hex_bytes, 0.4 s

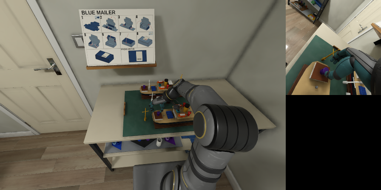R 84 521 412, 3 100 -2, -97 3 24, 34, tips 12 16 104, 18 62 105, 4 64 105. Base. Head -5 44. Camera 645, 0 69 73, 100 0 0

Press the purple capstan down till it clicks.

7FE83A8727ED8067FF963800800800800800800800800800800800800800800
